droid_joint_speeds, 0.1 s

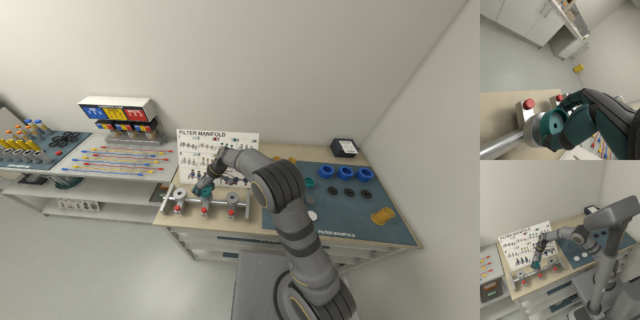R joints -38 39 -3 88 51 56 -120, 386 364 936, 10 8 -99, -53 85 2, 48, tips 13 10 105, 18 69 105, 4 72 105. Torso joints 578. Base. Camera 19 169 1550, 68 8 -73, 11 -99 0

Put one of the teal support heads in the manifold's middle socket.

[0.03, 0.12, 0.04, 0.00, 0.04, -0.09, -0.10, 0.59, 0.000, 0.000, 0.000, 0.000, 0.000, 0.000, 0.000, 0.000, 0.000, 0.000, 0.000, 0.000, 0.00]
